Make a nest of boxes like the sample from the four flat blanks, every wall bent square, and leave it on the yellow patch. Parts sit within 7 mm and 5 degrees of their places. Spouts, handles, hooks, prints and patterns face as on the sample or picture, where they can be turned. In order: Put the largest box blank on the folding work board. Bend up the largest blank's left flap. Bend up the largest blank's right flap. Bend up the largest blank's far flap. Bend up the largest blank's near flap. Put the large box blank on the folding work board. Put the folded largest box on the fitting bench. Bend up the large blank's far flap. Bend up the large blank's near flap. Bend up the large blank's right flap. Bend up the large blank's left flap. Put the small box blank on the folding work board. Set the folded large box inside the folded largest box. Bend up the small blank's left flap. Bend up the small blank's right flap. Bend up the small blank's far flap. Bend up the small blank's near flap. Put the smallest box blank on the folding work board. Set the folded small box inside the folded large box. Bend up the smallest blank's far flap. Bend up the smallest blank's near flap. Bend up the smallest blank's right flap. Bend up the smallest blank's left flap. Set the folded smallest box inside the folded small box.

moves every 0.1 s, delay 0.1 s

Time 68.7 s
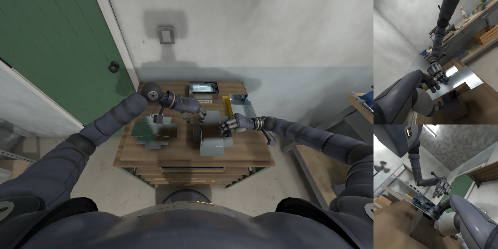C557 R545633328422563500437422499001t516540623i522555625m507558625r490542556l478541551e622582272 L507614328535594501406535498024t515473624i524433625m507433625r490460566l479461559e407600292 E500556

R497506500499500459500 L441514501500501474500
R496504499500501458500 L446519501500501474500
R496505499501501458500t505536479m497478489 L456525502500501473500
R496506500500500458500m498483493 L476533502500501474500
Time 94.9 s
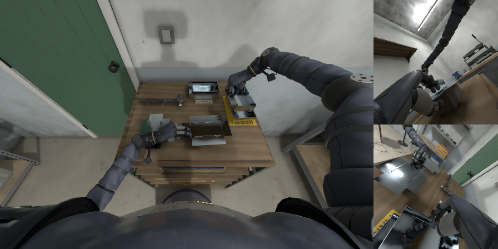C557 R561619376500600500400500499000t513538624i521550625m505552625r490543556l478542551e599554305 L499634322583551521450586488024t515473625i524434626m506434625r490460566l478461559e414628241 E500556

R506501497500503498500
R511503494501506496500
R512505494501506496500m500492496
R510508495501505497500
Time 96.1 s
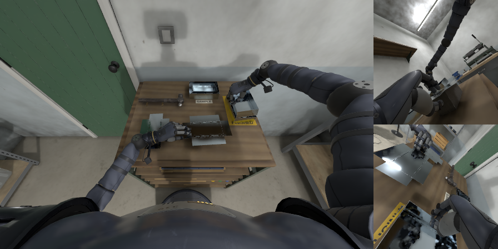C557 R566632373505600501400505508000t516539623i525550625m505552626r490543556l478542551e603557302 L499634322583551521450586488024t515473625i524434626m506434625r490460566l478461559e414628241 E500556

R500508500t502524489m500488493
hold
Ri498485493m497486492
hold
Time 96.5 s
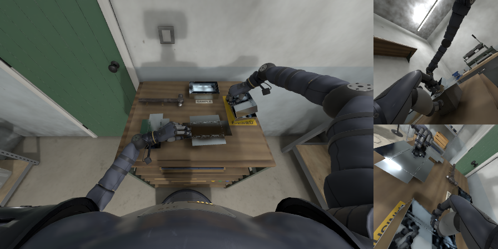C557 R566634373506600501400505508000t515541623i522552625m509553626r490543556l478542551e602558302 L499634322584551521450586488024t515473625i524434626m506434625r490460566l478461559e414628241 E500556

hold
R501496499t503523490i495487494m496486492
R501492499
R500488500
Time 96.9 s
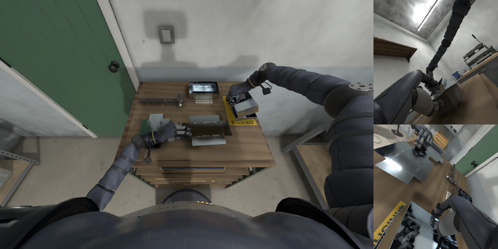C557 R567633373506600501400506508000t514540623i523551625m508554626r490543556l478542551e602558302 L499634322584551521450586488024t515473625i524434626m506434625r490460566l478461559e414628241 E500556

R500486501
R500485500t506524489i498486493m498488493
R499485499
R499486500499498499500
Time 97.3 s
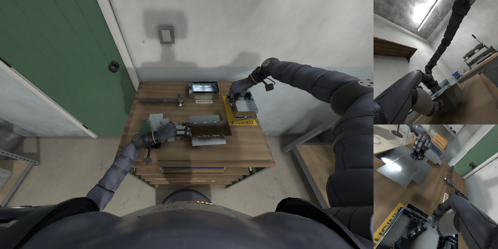C557 R566628373505600501400505508000t513539623i519551625m505552624r490543556l478542551e604555301 L499634322584551521450586488024t515473625i524434626m506434625r490460566l478461559e414628241 E500556

R500487500499497499500i501483492m501492496
R499488500499495498500t505525488m502494497
R499489500499494498500
R499491500499494498500t502526488i497487494m501493497
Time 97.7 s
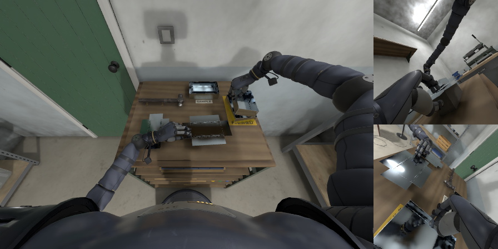C557 R566622373507600500400507502000t516538624i523551625m505551624r490543556l478542551e603552302 L499634322584551521450586488024t515473625i524434626m506434625r490460566l478461559e414628241 E500556

R499492500500495499500i497489495m500491496
hold
R500498500500499499500i498487494m499491495
R500499500t502527488i497489495m498490495
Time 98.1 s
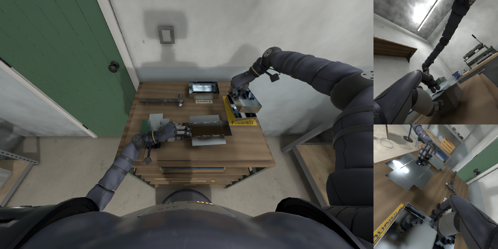C557 R566620373508600500400508496000t516538624i524550625m507551625r490543556l478542551e601551303 L499634322584551521450586488024t515473625i524434626m506434625r490460566l478461559e414628241 E500556

hold
hold
R500502499
R501505499501499500500m500492496
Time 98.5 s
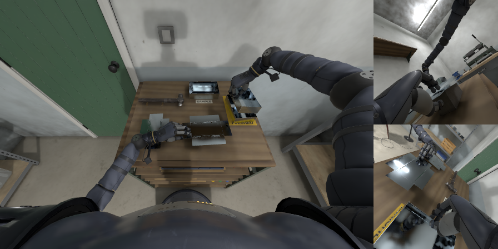C557 R566620373509600500400509496000t516538624i523551625m505551624r490543556l478542551e601551303 L499634322584551521450586488024t515473625i524434626m506434625r490460566l478461559e414628241 E500556

R502507499502499500500
R502507500502499500500
R502508500
R501508500502500500500t501527488m499491495
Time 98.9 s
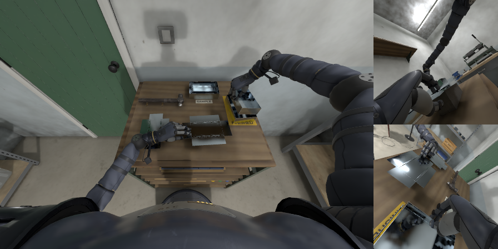C557 R567623373509600503401509495000t516538624i523551625m507551625r490543556l478542551e601552303 L499634322583551521450586488024t515473625i524434626m506434625r490460566l478461559e414628241 E500556

R500507500
R500506500501500500500
R500503500501500500500
hold
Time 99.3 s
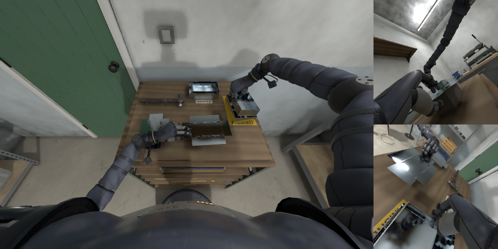C557 R567626373508600504400509495000t516538624i523551625m507551625r490543556l478542551e602554303 L499634322583551521450586488024t515473625i524434626m506434625r490460566l478461559e414628241 E500556

hold
hold
R500503499
R500506499502500499500
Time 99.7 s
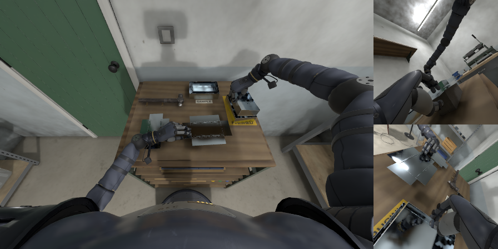C557 R567626373508600505400508495000t516538624i523551625m507551625r490543556l478542551e602554302 L499634322584551521450586488024t515473625i524434626m506434625r490460566l478461559e414628241 E500556

R500508499
R500508499503500499500
R500510499503500499500
R499510498504500499500
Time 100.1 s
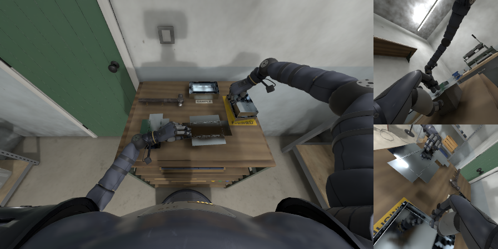C557 R567630373509599508401510495000t516538624i523551625m507551624r490543556l478542551e603555302 L499634322583551521450586488024t515473625i524434626m506434625r490460566l478461559e414628241 E500556

R499510498504500499500
R499508498503500499500
R499505499
hold
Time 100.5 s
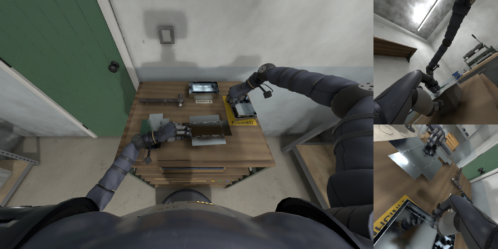C557 R567634373510599513401511496000t516538624i523551625m507551625r490543556l478542551e605557300 L499634322583551521450586488024t515473625i524434626m506434625r490460566l478461559e414628241 E500556

hold
hold
Rt500514495i499495498m499495498 L504500506500505500500
Rt500499500i500499500m500499500 L508501511500510500500t500495500i500505500m500503501
R500499500t500499500i500501500m500502500 L509502514500512500500t500494500i500506500m500504501
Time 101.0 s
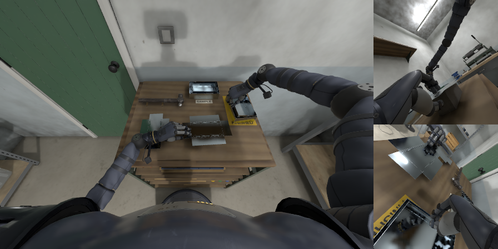C557 R567634373510599513401511496000t516538624i523551625m507551625r490543556l478542551e605557300 L500634323584551518450586489024t515473625i524434626m506434625r490460566l478461559e414628244 E500556

R501498500t500498500i500503500m500503500 L508502513500512500500t500494500i500506500m500505500
Rt500498499i500504500m500505500 L505497508500507498500t500494500i500506500m500506500
R500495499500500501500t500501500i500500499m500501500 L501494502500502497500t500495500i500506500m500506500
R500483496499499508500t500493500i500509500m500509500r500498502l500499502 L499493499501500496500t500500499m500506500
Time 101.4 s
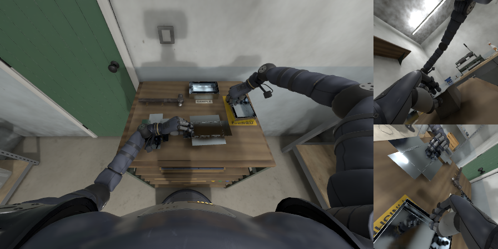C557 R567634373511599513401511496004t516535624i523554625m507554625r490543556l478542551e605557300 L503634327587550505450587497012t515467625i524440626m506439626r490460566l478461559e418627255 E500556

R501471491498499516500t499493500i500512500m500511500r500499503l500499503 L500492499501500496500t500498499i500503499m500502499
R501474476496499523500i500511501r500498507l501497504 Lt501483494i498509496m499507496r500500499l500500499
R499484460495498527500m499505501l501499505 Lt504469486i497515493m499513492r500500497l501500497
R498492448495498530500e533515462 Lt505463479i496520490m499517489
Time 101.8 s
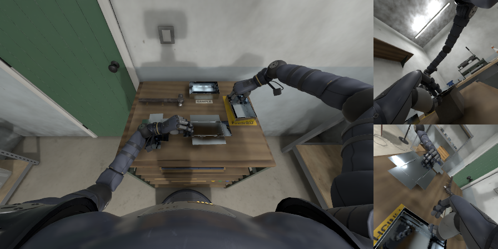C557 R566625368489599510401490495021t515528624i523564625m507565625r490541559l478540554e612557295 L503631327589545505455589498002t515462624i524445625m506444625r490460566l478461559e420628255 E500556

R496497443495498531500r500500502l500500503 L500500499t505466481r500500497l501499497
R495499442495498531500r500500502 Lm499518490r500500497
R494503444495498531500r500500502l500500502 L499502501499500503500i498520490r500500497l500500498
R494512456495498532500r500500502 L500506502499500510500r500500497l500500498
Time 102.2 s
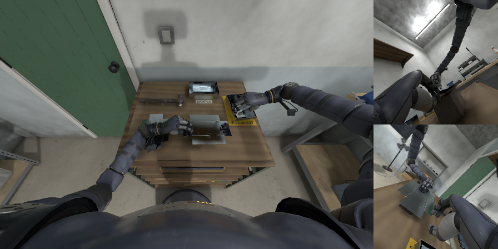C557 R563622344448585503415448494024t515527624i523566625m506567626r490540564l478539558e624565278 L503631327589544505456590498000t514459622i520446625m504445624r490460562l479460555e420628256 E500556

R492523470495498531500 L501510501499500518500
R491532485495498528500 L501509500498500525500i496519491r500499497l500499498
R490534496496498524500m500499500 L502505501497500529500e467479523
R485523500497499514500t500506499i500497499m500496499 L503501501497500533500
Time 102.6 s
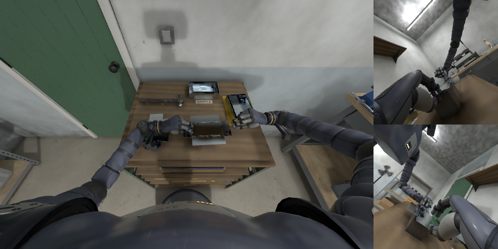C557 R559629330416554497446416496024t515527624i523566625m506567626r490540566l478539559e622579274 L503634327579561504439579497000t515461623i524446625m505444624r490460559l479460553e414625259 E500556

R479509499499499505500t500502500i500498500m500498500 L503501500498500536500i496518491r499499499l500499499
R477502499t501508498i500496499m500496498r500500499l501500499 L504501500498499538500t506463479m500517491l500499499
R478502499500500500500t500498500i500501500m500501500r500500501l501500500 L504502500498499539500
R487502500t500498500i500501500r500500501 L505503500498500539500r500499499
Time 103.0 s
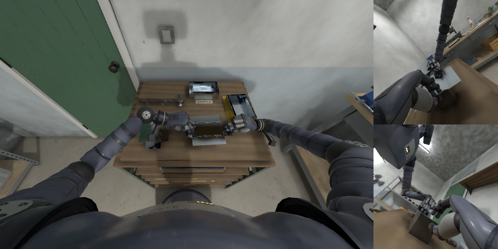C557 R551634330410543495458410497017t515531624i523563625m506563625r490540566l479539559e616588278 L504632328544590502410544495000t516462624i525446625m505448622r490459557l478459552e405613275 E500556

Rt499497501m500502501 L505504501498500539500t504463479i495515493
L505504501498499538500
L504504501498499536500
L503505501498500530500i495512495r500499499
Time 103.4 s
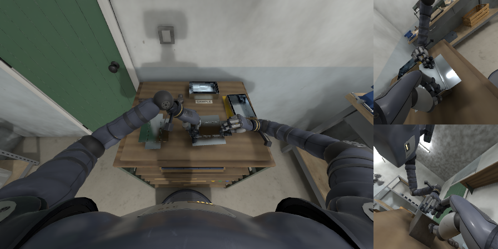C557 R547635330410542495458409497020t515530624i523564625m506565625r490540566l479539559e615589278 L505632328495600499400495495000t516462624i525449623m504448623r490458556l478458551e415603295 E500556

L501504501499500524500
L499504501500500516500
hold
L497503500
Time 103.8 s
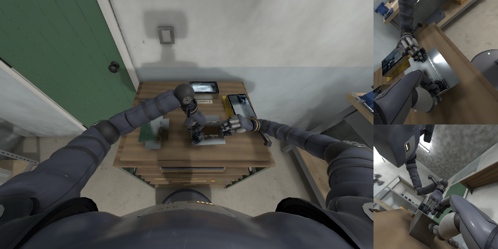C557 R547635329410543495458409497020t515530624i523564625m506565625r490540566l479539559e615588278 L505632328465594498406465495000t515462623i521450623m504448622r490457556l478458551e428596304 E500556

hold
Rt500504500i500497500m500496500 L497503500500499503500t504471486i500509497m501511494
R498500500i500496500m500495500 L499501501500499499500t501489496i500503499m501504498
R496500500t500504500m500495500 L500499501501500495500t500501500i500499500m500499500
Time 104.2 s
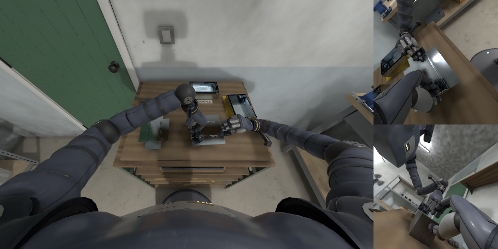C557 R547635329410543495458410497018t515530624i523564625m506564625r490540566l479539559e615588278 L505632327465594498407465495000t515462624i521450623m503448622r490457556l478458551e428596303 E500556

R497499500t500504500i500496500m500495500 L500498500t500501500i500497501m501497501
Ri500496500m500495500 L500498500t500502500i500496501m499495501
R500499500t500503500i500496500m500495500 L501498500500500500500t500503499i500496500m499495500
R500499500t500498500i500496500m500495500 L501496500500500499500t500509500i500488501m501492501r500502504l501502502
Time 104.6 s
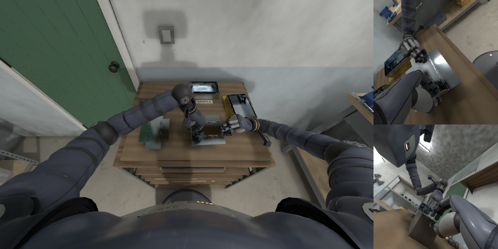C557 R546634329410543495457410497008t515535624i523559625m506557625r490540566l479539559e615588277 L506631328469595498405469495003t514465624i521447624m503445623r490457556l478458551e426597302 E500556

R500499500i500496500m500500499 L499485500500500494500i501489502m502492502r500501504l501503503
Ri500495500 L497474500501500487500t501505501i502492502m502493502r500502507l500502505
Ri500495500 L494468499501500481500m502496501
Rt502516495i499494497m499492497r500500498l500500499 L491468499501500477500i501499500r500500504l500500503
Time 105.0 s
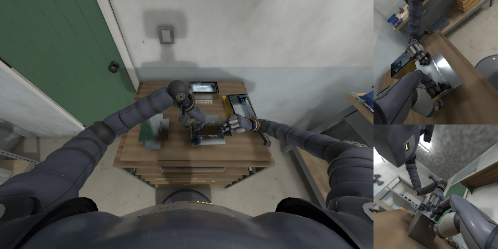C557 R546634329410542495458409497007t515533624i524554626m506556625r490540566l479539559e615588277 L506625328479598499402479495022t514473624i522435625m505436625r490459560l479461554e422597301 E500556

Rt504531487i497488493m499485493r500500497l500500497 L486477500501500474500i501499500r500500502
R500500499500500498500t505539479i495482490m499481490 L481487500501500472500i501498500m500499500r500500502l501500502
R499501499500500489500t504534481m498481489r500500497l501500497e510484499 L474498501501501471500
R498502499501500479500t504533482r500500497 L468505501501501471500i500499500r500500502l500500502e468525448
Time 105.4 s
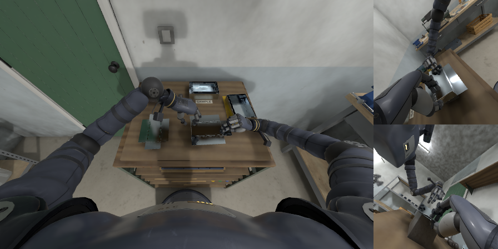C557 R546633329409542495458409497000t516539623i524553624m506554624r490540564l479539557e615588277 L502615328516599500401516495024t515473624i524434626m506434625r490459565l478461558e408602291 E500556

R498502500502500473500r500500497l500500498 L465509501501501471500r500500501l500500501
R498502499502500471500m498480489r500500497l500500498 L465512501501501470500
R498501499501500467500 L469518502501501470500
R497502499501500464500r500501497l500501498 L475525503501502471500
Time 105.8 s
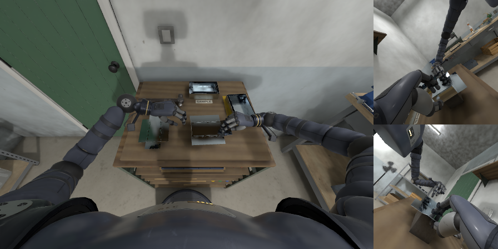C557 R546633330427568496432427496000t516538623i524552624m507554624r491540560l479540554e622576276 L489616328557582501418557498024t515473624i524433626m506434625r490459566l478461559e397612269 E500556

R497503500502500463500 L488533503500502474500
R497503500502500463500t504536480m499482490l500501498 L500537502500502478500
R497504500502500463500m499485492r499501498e491457522 L504525501500502487500
R497504500503500463500 L503509501
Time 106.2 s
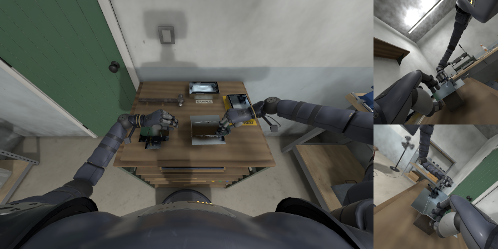C557 R545632330467594497406467495000t516537623i524552624m505551623r491541558l479541552e625561279 L484628329584554500446584500024t515473624i524433626m506434625r490459566l478461559e407622259 E500556

R497504500503500464500i496486493r499501499l500501499
R497505500503500466500e471466532
R498505500503500471500e471478528
R499504501502500477500i498489495r500502499e476486522
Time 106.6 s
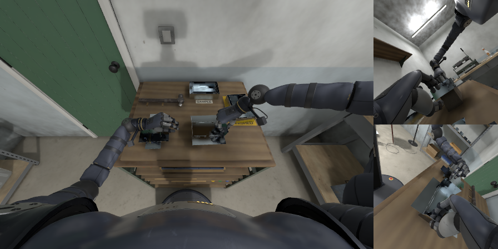C557 R544632329508600499401508494000t516537623i523549623m506551623r490542556l478541551e616545290 L485630329586551500449586500024t515473624i524433626m506434625r490459566l478461559e409623258 E500556

R501503501501500485500
hold
R503503499i496491496
hold
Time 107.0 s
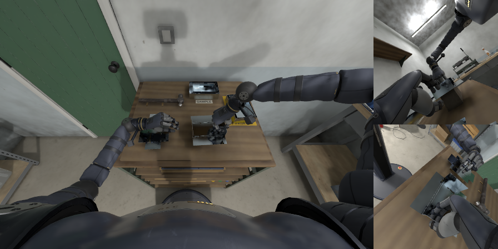C557 R544632329532595501405532495000t517536624i524548622m506550623r490543555l478542551e610541295 L485630329586552499448586500024t515473624i524433626m506434625r490459566l478461559e409623258 E500556

hold
hold
R504499500499500511500 L500501501
R506494500499500524500
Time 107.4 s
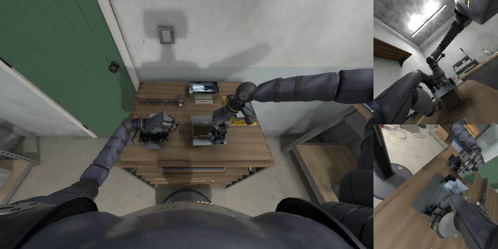C557 R544632329532595501406532495000t516536623i521549622m506550622r490543555l478542551e610541296 L485630329586552499448586500024t515473624i524433626m506434625r490459566l478461559e409623258 E500556

R507483500499501519500t505537479
R505471500500500508500
R499462501500499503500t504535480i499487494m499485491
R497460502500497502500i499485493
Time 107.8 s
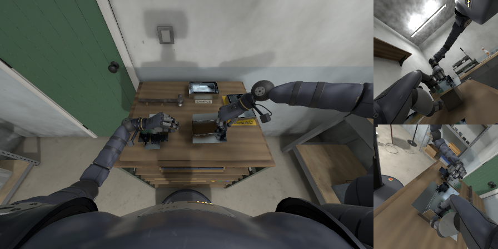C557 R545625329508600500400508494000t516539623i521552624m506550623r490543555l478542551e619546285 L484630329586552499448586500024t515473624i524433626m506434625r490459566l478461559e408623258 E500556

R495465507500489502500t504533481i497482491
R495474512500481501500
R492485516499475501500t503532482i493483491m499482488
R487494518499471500500
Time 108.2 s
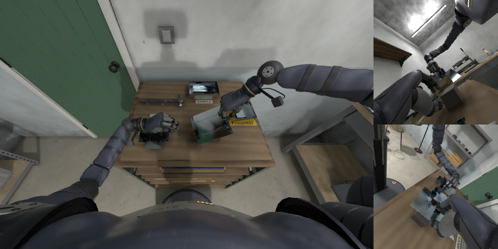C557 R544611331505600501402505483000t517540622i525552625m506552625r490543555l478542551e619543287 L485630329586551499449586500024t515473624i524433626m506434625r490459566l478461559e409623258 E500556

R484499518500470500500
R484499517500470500500
R483499515500469500500
R482500513500469500500e458500527
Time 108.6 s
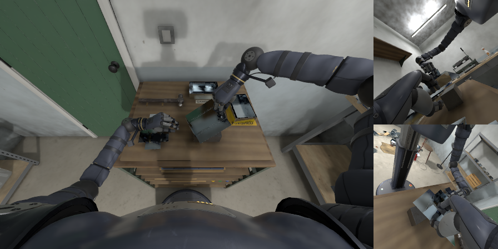C557 R538609339504600503421505439000t517541622i522553625m505551624r490543555l478542551e605544300 L485630329586552499448586500024t515473624i524433626m506434625r490459566l478461559e409623258 E500556

R479500511500470500500i497480490
R477500510501470500500
R476501509501469500500
R477503508500470500500
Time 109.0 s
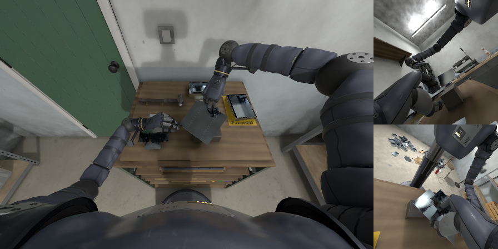C557 R529609345502600504456505410000t517541622i522553625m505551624r490543555l478542551e587545311 L484630329586552499448586500024t515473624i524433626m506434625r490459566l478461559e409623258 E500556

R480513506500475500500
R485525504500481500500 L501501500
R492537502501489500500 L507507500
R497542500503496500500 L512512500
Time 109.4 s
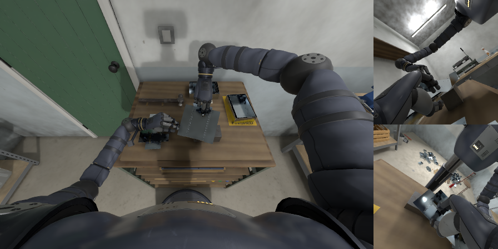C557 R521615348501600505493505400000t517541622i522553625m505551624r490543555l478542551e570549316 L485630329586552499448586500025t515473624i524433626m506434625r490459566l478461559e409623258 E500556

R501537498507500500500 L509510499
R501527497511500500500 L504504499
R500514497508500500500m499486491
Rt503535480i497483491m499488492
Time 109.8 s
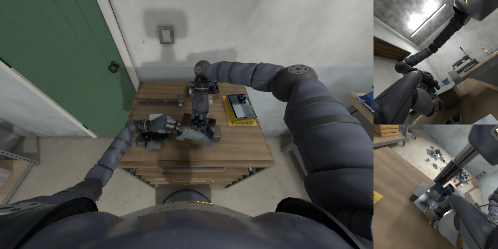C557 R519630348501599514496514401000t517538623i522551624m505548622r490543555l478542551e570555316 L488634329586552499448586500025t515473624i524433626m506434625r490459566l478461559e412624258 E500556

R500501500
R501501500501500500500
hold
Ri497485492m498489493
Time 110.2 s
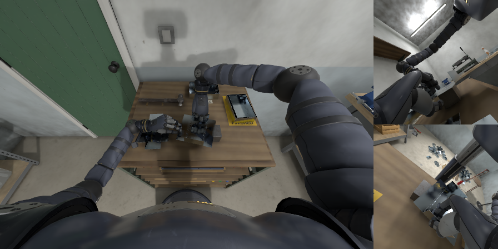C557 R520631347501599516496516401000t518537623i523550624m506548622r490543555l478542551e571555316 L488634329586552499448586500025t515473624i524433626m506434625r490459566l478461559e412624258 E500556

hold
hold
L499500500
hold
hold
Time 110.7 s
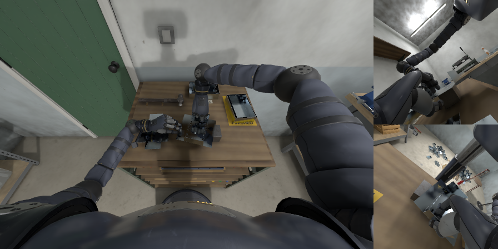C557 R520631347501599516497516401000t518537623i521550623m507548622r490543555l478542551e571555316 L488634329586552499448586500025t515473624i524433626m506434625r490459566l478461559e412624258 E500556

hold
R499499501
R499496501
R500487500
R501477500
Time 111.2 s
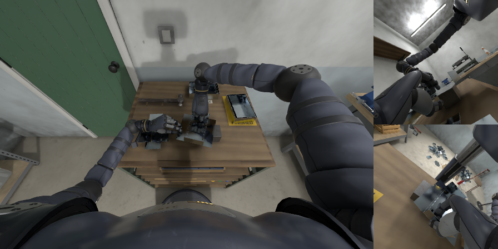C557 R519630348501599516497516401000t518538623i521550623m507548622r490543555l478542551e571555316 L488634329586552499448586500025t515473624i524433626m506434625r490459566l478461559e412624258 E500556

R500468500
R500463500
R500467500500499500500t501534481
R500478500
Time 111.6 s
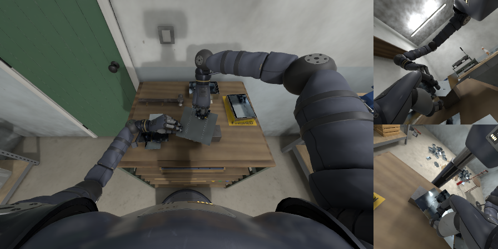C557 R520616348501599517497517402000t519540622i521552624m507549623r490543555l478542551e573548315 L488634329586552499448586500025t515473624i524433626m506433625r490459566l478461559e412624258 E500556

R499501500500498500500e498498500
R499523500500498500500t500532482i498481491m497486491e494508502 Lm501500500
R500536500
R500537500
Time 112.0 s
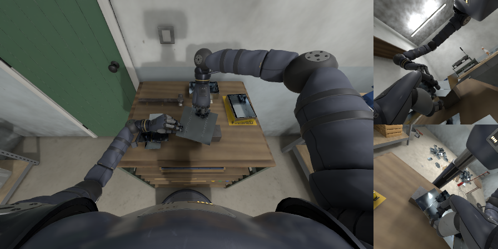C557 R519619348501599517499517401000t519540622i523553625m507549623r490543555l478542551e572546315 L488633329586552499448586500025t515473624i524433626m506433625r490459566l478461559e412624258 E500556

R500530500
R500521499
R501511499t500535480i496484491m498488492
hold
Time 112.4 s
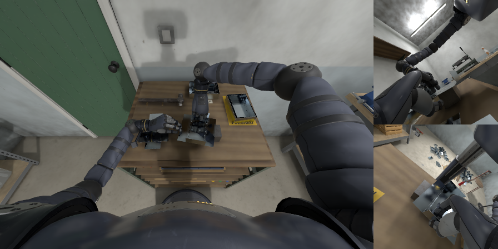C557 R519630347501599517499517401000t518538623i523550624m506548623r490543555l478542551e571553316 L488633329586552499448586500025t515473624i524433626m507433625r490459566l478461559e412624258 E500556

hold
R500500500
hold
R499499500
R500496500
